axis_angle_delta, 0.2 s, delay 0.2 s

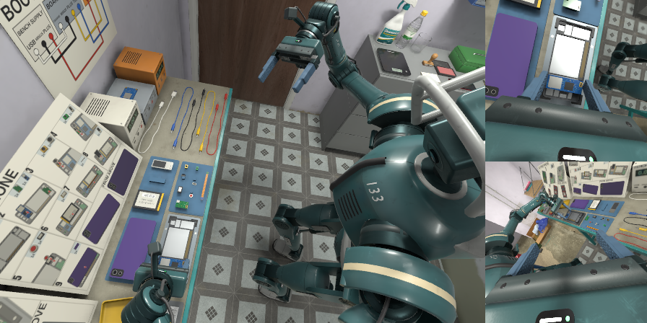R 396 -154 338, 17 86 -48, 82 -39 -41, 110. L 465 309 37, 15 -50 -85, -96 -28 0, 69. Base. Camera 339 368 750, 10 -52 -85, -91 -39 14

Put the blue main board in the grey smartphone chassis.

right position: 0.0 0.0 0.0
left position: 0.1 -0.2 -0.4; rotation: 0.98 0.22 -0.04 0.5; gripper: 6.7
